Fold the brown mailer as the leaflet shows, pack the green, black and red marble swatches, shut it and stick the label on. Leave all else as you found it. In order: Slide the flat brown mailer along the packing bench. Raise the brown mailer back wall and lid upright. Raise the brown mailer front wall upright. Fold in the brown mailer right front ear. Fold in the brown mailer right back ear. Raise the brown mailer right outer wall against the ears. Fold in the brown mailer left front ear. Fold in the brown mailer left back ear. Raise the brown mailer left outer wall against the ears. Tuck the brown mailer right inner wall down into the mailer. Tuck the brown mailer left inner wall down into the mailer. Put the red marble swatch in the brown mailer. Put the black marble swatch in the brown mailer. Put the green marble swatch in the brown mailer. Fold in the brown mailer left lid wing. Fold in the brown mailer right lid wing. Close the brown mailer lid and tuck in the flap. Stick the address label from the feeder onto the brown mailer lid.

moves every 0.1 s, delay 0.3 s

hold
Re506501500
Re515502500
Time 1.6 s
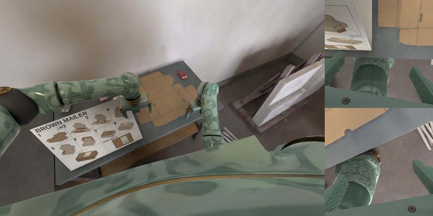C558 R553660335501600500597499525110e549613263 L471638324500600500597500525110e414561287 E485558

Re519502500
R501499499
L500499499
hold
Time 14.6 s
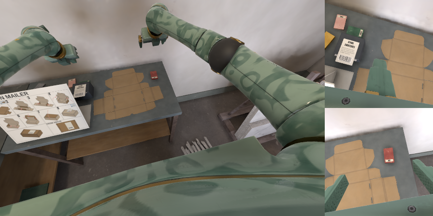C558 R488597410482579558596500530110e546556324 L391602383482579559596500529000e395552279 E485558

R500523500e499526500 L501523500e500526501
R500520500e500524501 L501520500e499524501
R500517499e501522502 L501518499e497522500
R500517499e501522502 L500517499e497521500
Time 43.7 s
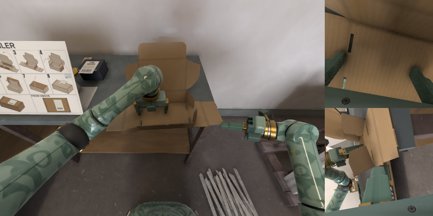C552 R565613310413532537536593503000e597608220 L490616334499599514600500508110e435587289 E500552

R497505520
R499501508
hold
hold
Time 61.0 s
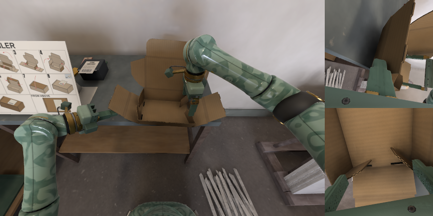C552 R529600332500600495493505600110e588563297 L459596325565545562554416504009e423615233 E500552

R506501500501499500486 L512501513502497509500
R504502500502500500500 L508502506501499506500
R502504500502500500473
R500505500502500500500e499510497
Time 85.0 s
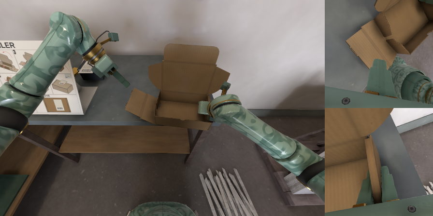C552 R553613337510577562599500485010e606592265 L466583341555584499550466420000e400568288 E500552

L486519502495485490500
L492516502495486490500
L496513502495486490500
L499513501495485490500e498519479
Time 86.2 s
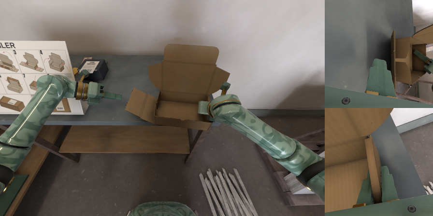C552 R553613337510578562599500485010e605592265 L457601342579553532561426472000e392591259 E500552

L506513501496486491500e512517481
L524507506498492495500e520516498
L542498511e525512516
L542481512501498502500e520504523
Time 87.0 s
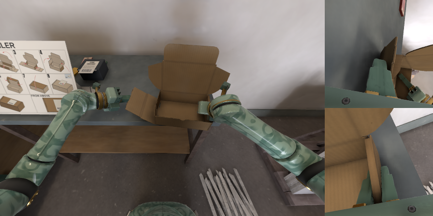C552 R553613337510578562599499485010e605592265 L474601346575544550554416492000e403601256 E500552

L522499501502499509507
L529498498501500510500
L535495497501501511500
L537493496501501512500
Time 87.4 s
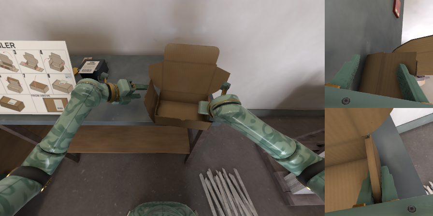C552 R553613337510578562599499485010e605592265 L483595347567550555564424490064e409600264 E500552

L536495496502500512511
L527505497502500514500
L515516498502501517508
L508521499502501518500
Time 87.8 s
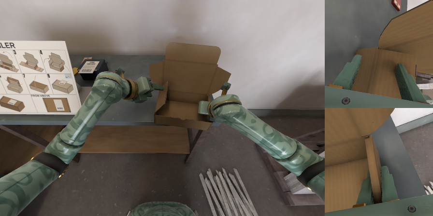C552 R553613337509577563599500485010e606592265 L498592345558559556576436489058e418599273 E500552

L505522500502501518496
L501521500502501518500
L498520501502500518487
L496516501502500518500
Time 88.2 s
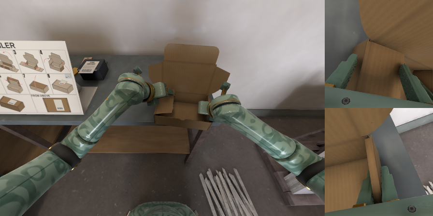C552 R553614337510578562599499485010e605592265 L504599344542569559589457486071e428597279 E500552

L495514501502501518486
L493511502502500517500
L493509502501500513490
L493507502500500508486
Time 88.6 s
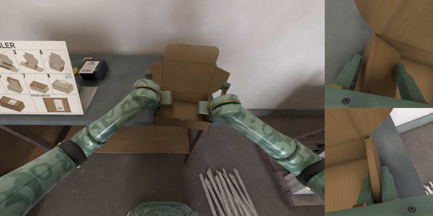C552 R553614337510578562599499485010e605592265 L503606344522575562598484485047e433596281 E500552

L493506502500500503484
L493504502
L492504503499500501490
L493503503499499501490
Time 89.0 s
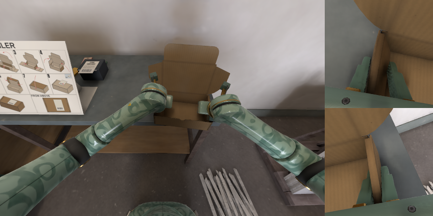C552 R553614337510578562599500485010e605592265 L500609345510576564599499484024e435596282 E500552

L493503503500499502490
L494502503500499503490
L494500503500499503490
L495500503500500503491
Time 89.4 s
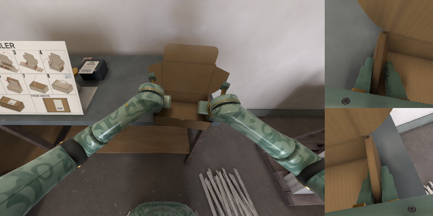C552 R553614337510578562599500485010e605592265 L499609345512576563599497484020e433596281 E500552

L496501503500500503492
L496501503500499502493
L497501502500499502495
L498502502500500501495
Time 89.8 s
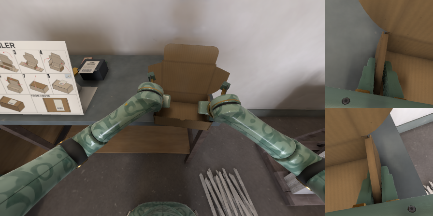C552 R553614337510578562599500485010e605592265 L498608345511577563599498484011e433596281 E500552

L498502502500500501495
L498502502500500501495
hold
L499505502500500500508
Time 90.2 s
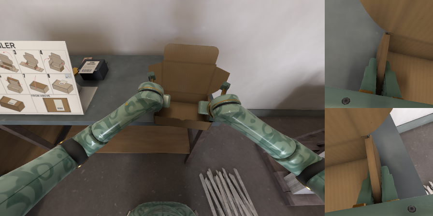C552 R553614337510578562599500485010e605592265 L498608345510577563599500485009e434596281 E500552

L499514502
L500520502
L500514502
hold
L499508502
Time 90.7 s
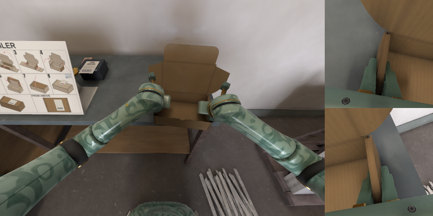C551 R553614337510578562599500485010e605592265 L498610345510576564599499485010e433596281 E500552

L499510502
L500511502
L500512502
hold
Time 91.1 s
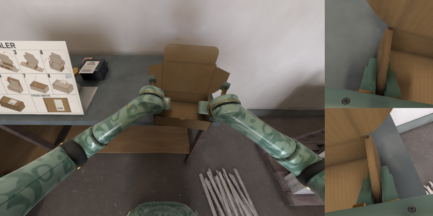C551 R553614337510578562599500485010e605592265 L498612345510577563599499485010e433597281 E500552

L500512502
hold
hold
hold
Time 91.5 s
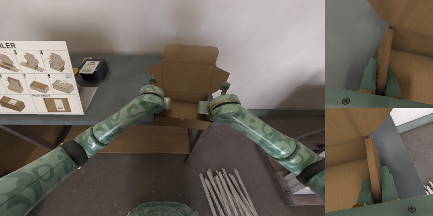C551 R553614337510578562599500485010e605592265 L498612345510578562599500485010e434597281 E500552

R500502502502500500490 L500503504503501500490
R499495503 L499495505504500500500
R491493510503498500500 L490493509504498500500
R481494516501496500500 L480495510502496500500
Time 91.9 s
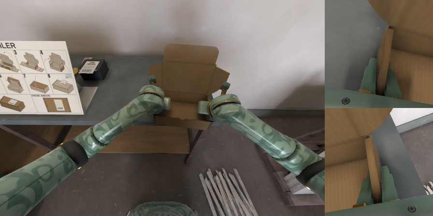C551 R553614337510578562599500485010e605592265 L498612345510578562599500485010e434597281 E500552

R473497522500494500500 L472499512501494500500
R469500526500493500500 L468500514501493500500e482495499
R470500524500493501500 L469500513501493500500e483495500
R474499521500494501500 L473500511500494501500e487496500
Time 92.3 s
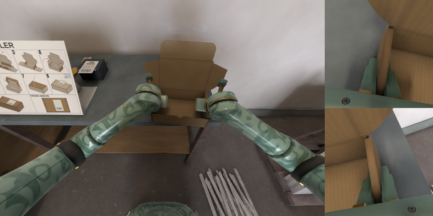C552 R548611342508576564599499489009e599592270 L492610348508576565599500489009e429596280 E500552

R481499515500495500500 L481500508500496501500
R489499509500497500527 L488500505501497501527
R495499503
R498495499 L499496499500499500500
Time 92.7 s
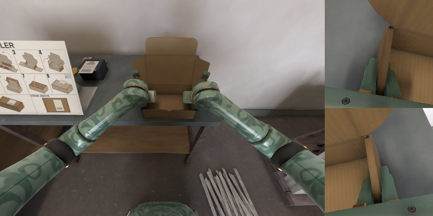C552 R537612351502576565600500497009e592591277 L481610353503576565600500496009e424594280 E500552

R499480494 L501481493
R500464488e500492507 L501464487
R500456483e499490510 L501455483
R500457483 L501457483
